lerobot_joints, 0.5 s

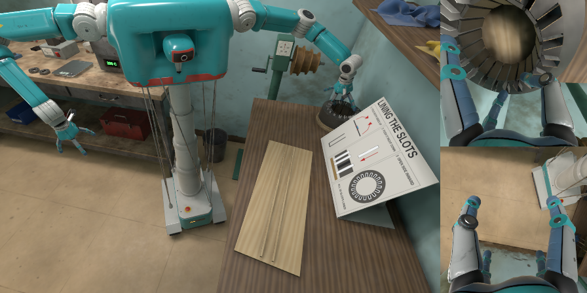R joints -11 92 -48 121 65 -51 8, 102 -485 918, -25 2 -97, 87 45 -21, 126, tips 0 -73 123, 72 0 123, 0 72 123, -72 0 123. L joints -24 80 2 70 -106 66 -101, 179 797 1001, -9 24 -97, 20 -95 -26, 34, tips 0 24 123, 96 0 108, 0 -24 123, -96 0 108. Torso joints 651. Base. Camera 933 -71 1605, -67 21 -71, 26 96 3
{"right_j1.pos": -11.4, "right_j2.pos": 91.5, "right_j3.pos": -48.3, "right_j4.pos": 120.6, "right_j5.pos": 65.0, "right_j6.pos": -51.4, "right_j7.pos": 8.5, "right_grip.pos": 100, "right_thumb_x.pos": 0.0, "right_thumb_y.pos": -72.6, "right_thumb_z.pos": 123.2, "right_index_x.pos": 72.4, "right_index_y.pos": 0.0, "right_index_z.pos": 123.3, "right_middle_x.pos": 0.0, "right_middle_y.pos": 72.4, "right_middle_z.pos": 123.3, "right_ring_x.pos": -72.4, "right_ring_y.pos": 0.0, "right_ring_z.pos": 123.3, "left_j1.pos": -24.0, "left_j2.pos": 80.2, "left_j3.pos": 1.6, "left_j4.pos": 69.8, "left_j5.pos": -106.1, "left_j6.pos": 65.6, "left_j7.pos": -100.9, "left_grip.pos": 27, "left_thumb_x.pos": 0.0, "left_thumb_y.pos": 23.7, "left_thumb_z.pos": 123.2, "left_index_x.pos": 96.4, "left_index_y.pos": 0.0, "left_index_z.pos": 108.0, "left_middle_x.pos": 0.0, "left_middle_y.pos": -23.6, "left_middle_z.pos": 123.5, "left_ring_x.pos": -96.4, "left_ring_y.pos": 0.0, "left_ring_z.pos": 108.4, "t1.pos": 651.1, "forward.pos": 0.0, "left.pos": 0.0, "turn_left.pos": 0.0}

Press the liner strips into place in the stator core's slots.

{"right_j1.pos": -11.4, "right_j2.pos": 91.5, "right_j3.pos": -48.3, "right_j4.pos": 120.6, "right_j5.pos": 65.0, "right_j6.pos": -51.4, "right_j7.pos": 8.5, "right_grip.pos": 100, "right_thumb_x.pos": 0.0, "right_thumb_y.pos": -72.5, "right_thumb_z.pos": 123.2, "right_index_x.pos": 72.3, "right_index_y.pos": 0.0, "right_index_z.pos": 123.3, "right_middle_x.pos": 0.0, "right_middle_y.pos": 72.3, "right_middle_z.pos": 123.3, "right_ring_x.pos": -72.3, "right_ring_y.pos": 0.0, "right_ring_z.pos": 123.3, "left_j1.pos": -25.3, "left_j2.pos": 80.3, "left_j3.pos": 2.2, "left_j4.pos": 70.0, "left_j5.pos": -105.7, "left_j6.pos": 65.0, "left_j7.pos": -101.1, "left_grip.pos": 26, "left_thumb_x.pos": 0.0, "left_thumb_y.pos": 23.3, "left_thumb_z.pos": 122.4, "left_index_x.pos": 96.4, "left_index_y.pos": 0.0, "left_index_z.pos": 108.1, "left_middle_x.pos": 0.0, "left_middle_y.pos": -23.5, "left_middle_z.pos": 123.5, "left_ring_x.pos": -95.6, "left_ring_y.pos": 0.0, "left_ring_z.pos": 108.6, "t1.pos": 651.3, "forward.pos": 0.0, "left.pos": 0.0, "turn_left.pos": 0.0}
